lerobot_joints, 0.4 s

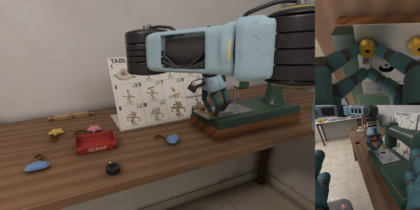R joints -7 44 38 102 -45 99 -148, 369 -337 265, 19 98 -7, 98 -20 -9, 112, tips 19 -66 131, 19 66 131, -19 66 131, -19 -66 131. L joints 86 36 -90 96 93 -75 -120, 489 71 96, 1 -25 -97, 100 3 0, 18, tips 19 17 130, 19 -17 131, -19 -6 127, -19 6 127. Torso joints 614. Camera -162 516 370, 90 -31 -31, -33 -94 -2
{"right_j1.pos": -7.4, "right_j2.pos": 44.4, "right_j3.pos": 38.4, "right_j4.pos": 101.6, "right_j5.pos": -44.8, "right_j6.pos": 99.3, "right_j7.pos": -147.6, "right_grip.pos": 100, "right_thumb_x.pos": 18.6, "right_thumb_y.pos": -65.8, "right_thumb_z.pos": 131.2, "right_index_x.pos": 18.6, "right_index_y.pos": 65.7, "right_index_z.pos": 131.2, "right_middle_x.pos": -18.6, "right_middle_y.pos": 65.7, "right_middle_z.pos": 131.2, "right_ring_x.pos": -18.6, "right_ring_y.pos": -65.7, "right_ring_z.pos": 131.2, "left_j1.pos": 85.8, "left_j2.pos": 36.5, "left_j3.pos": -90.3, "left_j4.pos": 96.1, "left_j5.pos": 93.5, "left_j6.pos": -74.6, "left_j7.pos": -119.7, "left_grip.pos": 16, "left_thumb_x.pos": 18.8, "left_thumb_y.pos": 16.8, "left_thumb_z.pos": 130.2, "left_index_x.pos": 18.6, "left_index_y.pos": -17.1, "left_index_z.pos": 130.8, "left_middle_x.pos": -18.6, "left_middle_y.pos": -6.1, "left_middle_z.pos": 126.8, "left_ring_x.pos": -18.6, "left_ring_y.pos": 6.3, "left_ring_z.pos": 126.8, "t1.pos": 614.3}

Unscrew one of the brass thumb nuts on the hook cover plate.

{"right_j1.pos": -7.3, "right_j2.pos": 44.6, "right_j3.pos": 38.5, "right_j4.pos": 101.7, "right_j5.pos": -44.7, "right_j6.pos": 99.2, "right_j7.pos": -147.3, "right_grip.pos": 100, "right_thumb_x.pos": 18.6, "right_thumb_y.pos": -65.8, "right_thumb_z.pos": 131.2, "right_index_x.pos": 18.6, "right_index_y.pos": 65.7, "right_index_z.pos": 131.2, "right_middle_x.pos": -18.6, "right_middle_y.pos": 65.7, "right_middle_z.pos": 131.2, "right_ring_x.pos": -18.6, "right_ring_y.pos": -65.7, "right_ring_z.pos": 131.2, "left_j1.pos": 89.5, "left_j2.pos": 36.4, "left_j3.pos": -94.6, "left_j4.pos": 104.0, "left_j5.pos": 77.9, "left_j6.pos": -74.3, "left_j7.pos": -46.2, "left_grip.pos": 3, "left_thumb_x.pos": 18.7, "left_thumb_y.pos": 5.7, "left_thumb_z.pos": 126.5, "left_index_x.pos": 18.6, "left_index_y.pos": 1.7, "left_index_z.pos": 123.8, "left_middle_x.pos": -18.6, "left_middle_y.pos": -0.4, "left_middle_z.pos": 124.5, "left_ring_x.pos": -18.6, "left_ring_y.pos": 0.6, "left_ring_z.pos": 124.4, "t1.pos": 612.1}
